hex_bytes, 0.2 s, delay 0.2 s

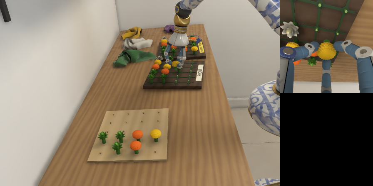R 110 551 1365, -19 98 -1, -51 -10 -85, 32, tips 0 -24 147, 21 12 146, -21 12 146. Base. Camera 663, -5 45 89, 99 11 0

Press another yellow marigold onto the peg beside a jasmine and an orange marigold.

7FC7D2851800800800E04800800800800800800800800800800800800
